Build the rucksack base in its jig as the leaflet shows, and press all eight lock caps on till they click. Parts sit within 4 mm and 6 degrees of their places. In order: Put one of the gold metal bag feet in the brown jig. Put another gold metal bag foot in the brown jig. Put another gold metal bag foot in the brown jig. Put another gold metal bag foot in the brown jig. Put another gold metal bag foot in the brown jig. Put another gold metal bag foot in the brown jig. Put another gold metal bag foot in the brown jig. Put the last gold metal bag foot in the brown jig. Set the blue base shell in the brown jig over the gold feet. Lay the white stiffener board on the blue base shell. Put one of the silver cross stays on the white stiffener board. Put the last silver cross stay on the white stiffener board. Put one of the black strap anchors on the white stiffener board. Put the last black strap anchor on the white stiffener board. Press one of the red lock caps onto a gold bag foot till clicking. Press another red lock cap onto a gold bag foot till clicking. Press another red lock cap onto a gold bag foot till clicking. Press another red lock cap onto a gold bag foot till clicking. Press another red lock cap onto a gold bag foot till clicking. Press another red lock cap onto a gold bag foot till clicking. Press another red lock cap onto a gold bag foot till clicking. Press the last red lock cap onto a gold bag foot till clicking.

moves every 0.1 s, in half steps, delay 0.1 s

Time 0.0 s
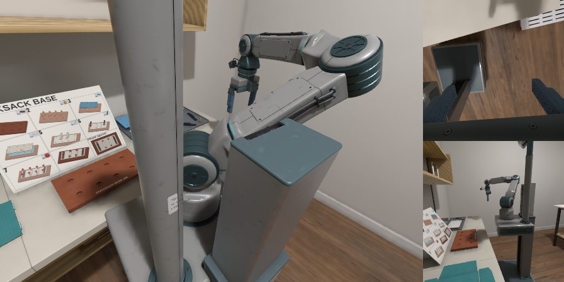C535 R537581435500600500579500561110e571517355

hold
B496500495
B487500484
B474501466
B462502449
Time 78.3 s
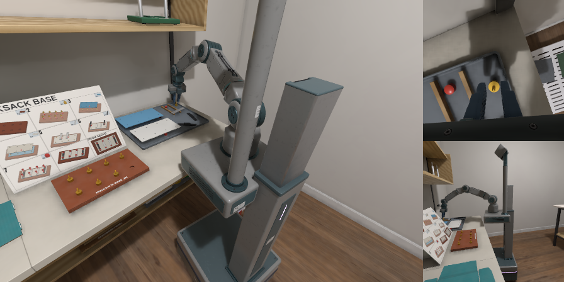C535 R450638573489598518586500551020e501542498

R500506500
hold
R500500500500500500479
hold
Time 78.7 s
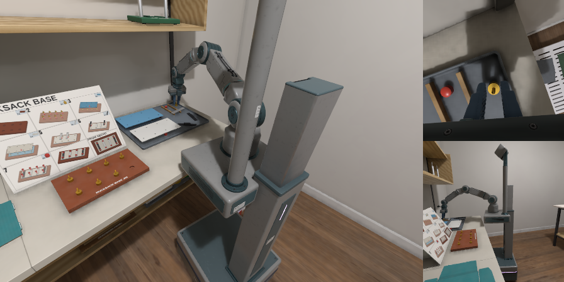C535 R450641573489598518586500551020e501543499

hold
hold
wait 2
R500474500
R498446494
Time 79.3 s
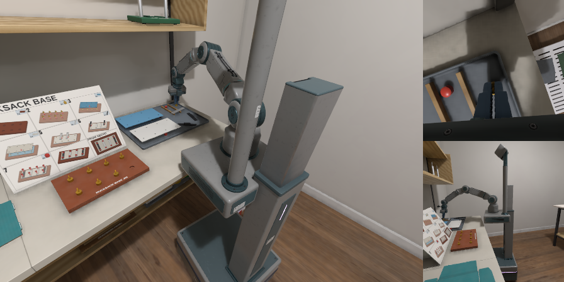C535 R450641573489598518586500551003e501543499

R495430461
R490438421
R485460386500498500500
R484482368e497414436
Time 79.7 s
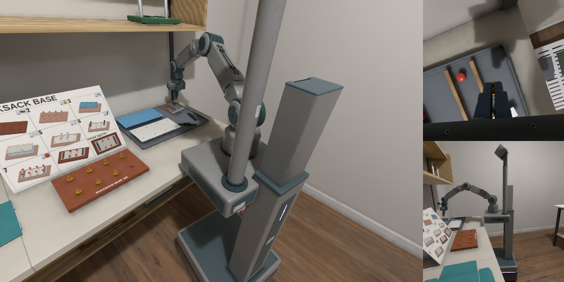C535 R449629566489598518586500551003e502530493

R485498360e491426433
R485498360e485434431
R485498360e479442428
R482498362e478450426
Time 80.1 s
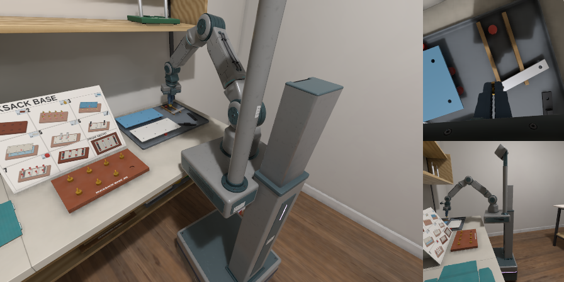C535 R445627538489598518586500551003e500514479

R483500360e478456424
R485498360e478460422
R485498360e478464420
R482498362e478470418
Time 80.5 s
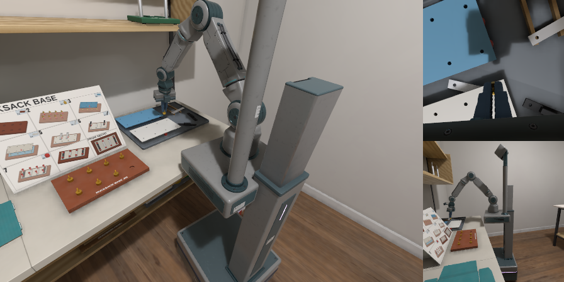C535 R441626509489598518586500551003e495504463

R482498362500500498500e478474418
R484498362
R485498360
R484498362
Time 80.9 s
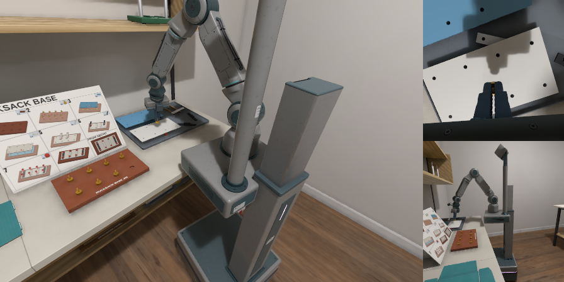C535 R437626481489598519586500551003e491498446

R483498360
R483498360
R484498362
R484498362
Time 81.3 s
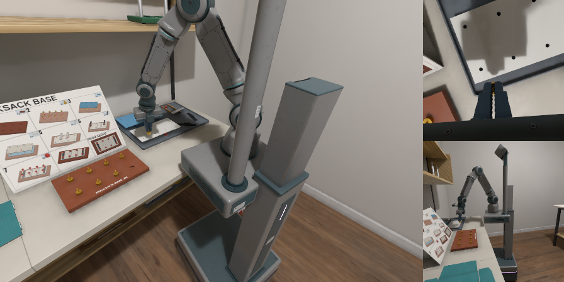C535 R434626452489598519586500551003e488496428

R484498362
R482500364
R485506377
R488512393
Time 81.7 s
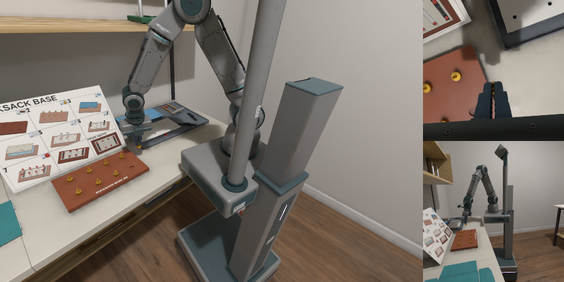C535 R430625423489598519586500551003e487496412

R493524429
R495534461
R499526488498498500500
R500510498
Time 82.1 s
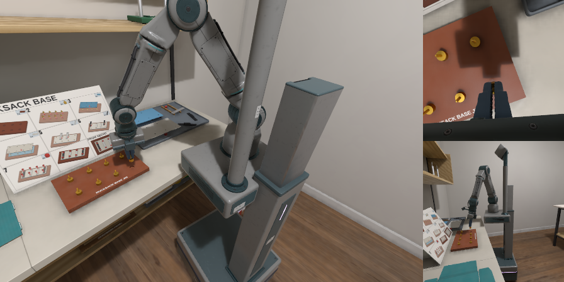C535 R428630407489598519586500551003e483500403

hold
hold
R498512500
R500522498500502500500
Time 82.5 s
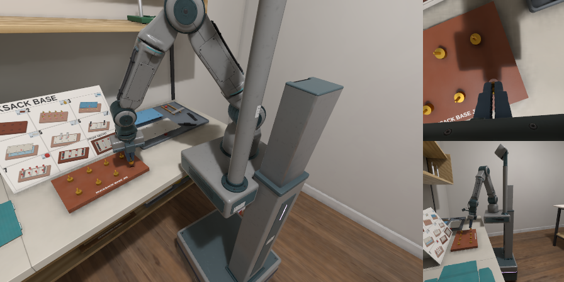C535 R428631407489598518585500552003e482500403

R500526498
R500522500
R500518500
R500516500
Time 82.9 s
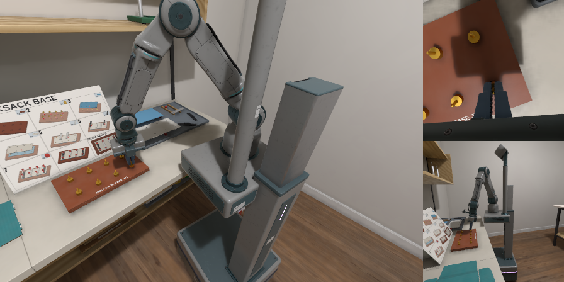C535 R428636407489598518586500551003e479503401

hold
hold
hold
R500502502500500500515
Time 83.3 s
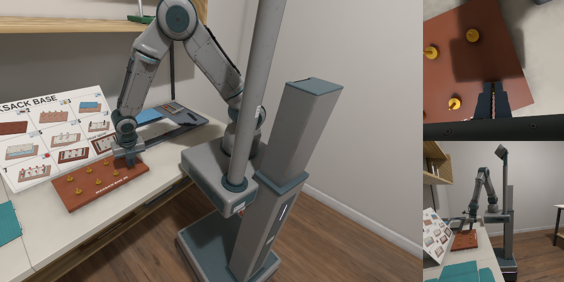C535 R428638407489598518586500551003e478504400

hold
hold
hold
R500484500
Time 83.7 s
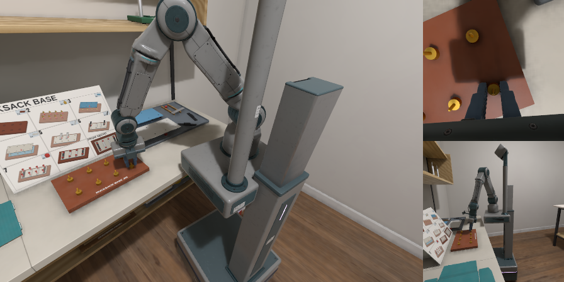C535 R428638407489598518586500551018e478505400

R500462504496504500500
R501454514484512499500
R502466530468522500500
R499484542458530501500
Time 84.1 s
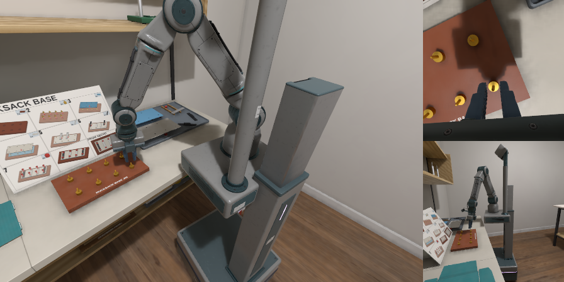C535 R428631408490599511588503546018e481501406

R496494546452534500500e506500633
R496496546452534500500e508510631
R494496546452534500500e514518635
R494496546452534502500e521528644
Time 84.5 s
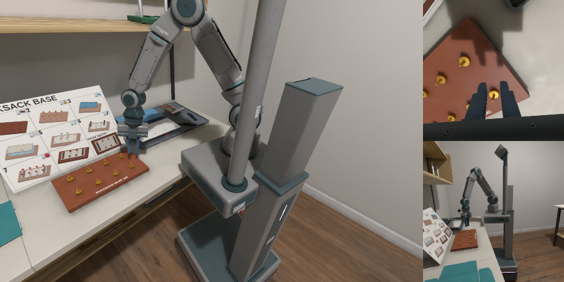C535 R427630418489598481597515521018e483500431

R494496550450532502500
R495494566456520505503
R493494592463502507500
R496496598481480511500
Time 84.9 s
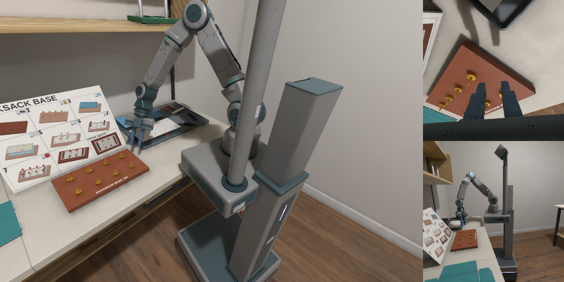C535 R426629429481587454598521498021e489507460

R499500586501462514500
R501502562519452515500
R502504550527452514500
R503504544531452512500
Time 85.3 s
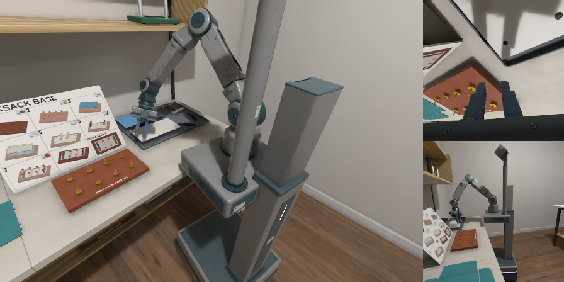C535 R426629446486586452592529525021e493513473

R501504540531452512500
R499502538533454515500
R499504536533454515500
R501502536533454515500
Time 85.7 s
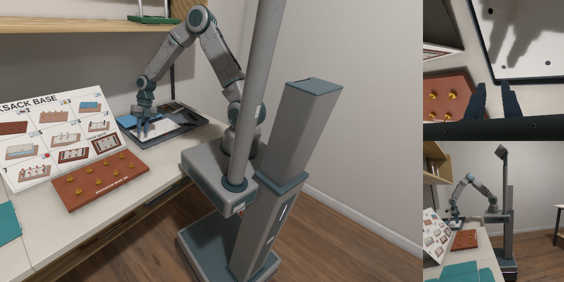C535 R426630454491594468575528560021e492510468

R499502538531454514500
R497500540531454514500
R497500540533454515500
R497500538533454515500
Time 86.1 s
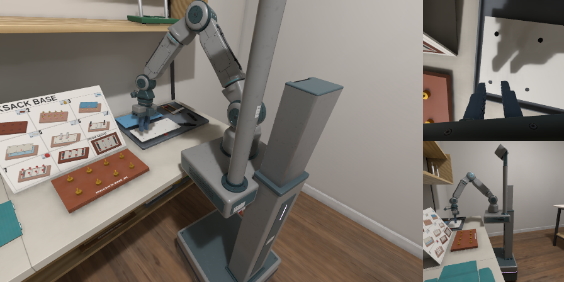C535 R426630462489598487548517586021e491507464

R497500540531454514500
R496498532525464512500
R499500516514482507500
hold
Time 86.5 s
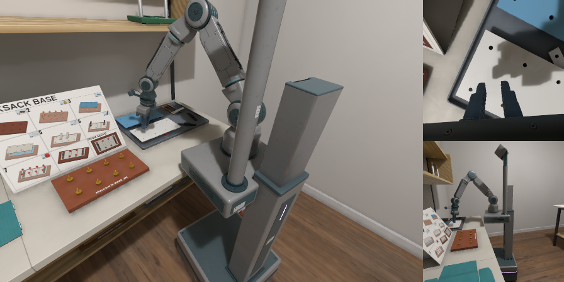C535 R426630469481598502521502598021e492505459

hold
hold
R499498518512482505503
R497498536523464512500
R497496544529454516500
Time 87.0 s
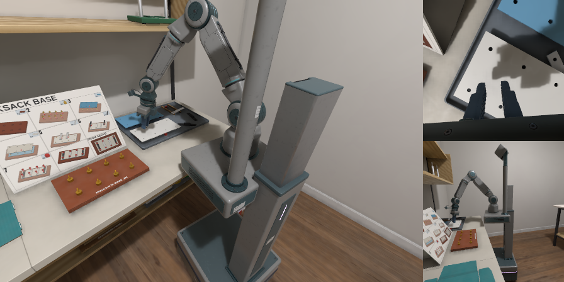C535 R425630471479598504516499599024e492504458

R494498546529454516500
R492498548529452518500
R492498550529452518500
R494496548529452518500
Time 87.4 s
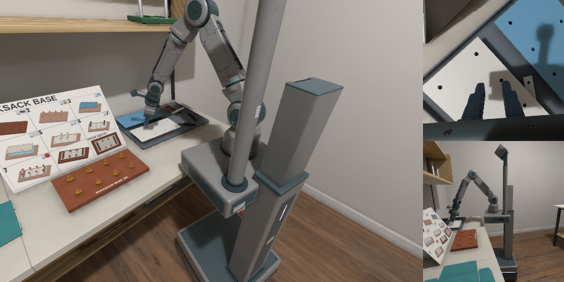C535 R424630480465593515484479596024e492503456

R492494548527454520500
R492494550527454520500
R494494554527452520503
R492496554527452520500e486522523
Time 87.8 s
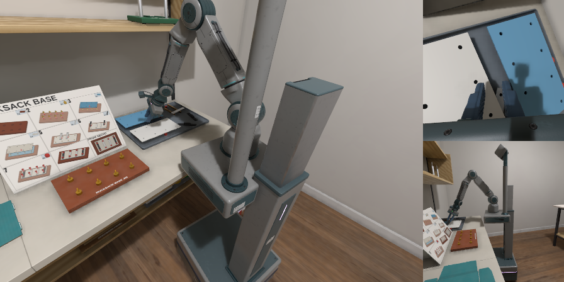C535 R423629490448583517458457580024e488503453

R494496558525452520500e491526537
R491496560525452520500
R493494562523450520500
R495494564521450520500
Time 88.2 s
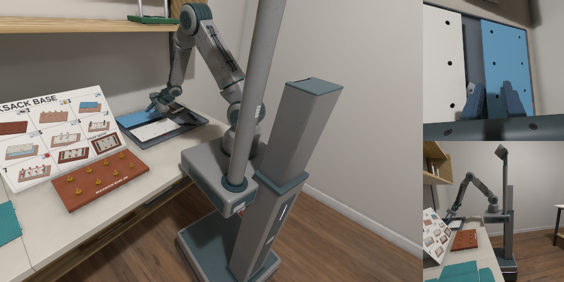C535 R421628502432573510441438552027e487509460

R495494566521450520500
R497494568521450520500
R499496570519450519500
R501494570519450519500
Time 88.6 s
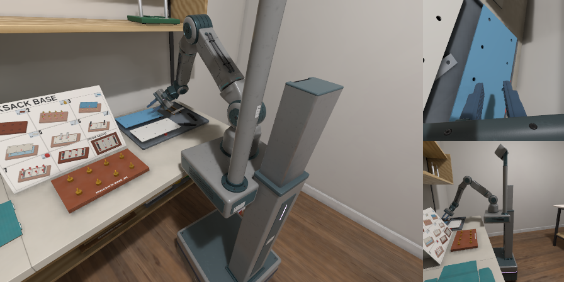C535 R420627515422563493437424519027e488518474

R503494568519448517500
R505494565517448517500
R509496563517448517500
R510502559515452515500
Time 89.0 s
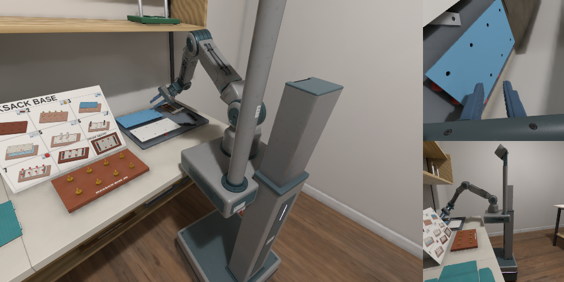C535 R421625529422555471446417486027e490532487

R510512551513458513500
R506528533509470509500
R503538518506484506500
R500526506
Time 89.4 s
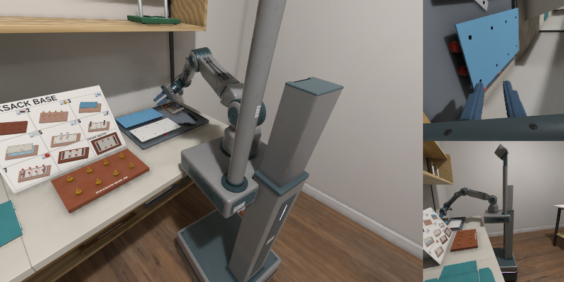C535 R423628539429553453461415464027e492551497

R500510504
hold
hold
hold
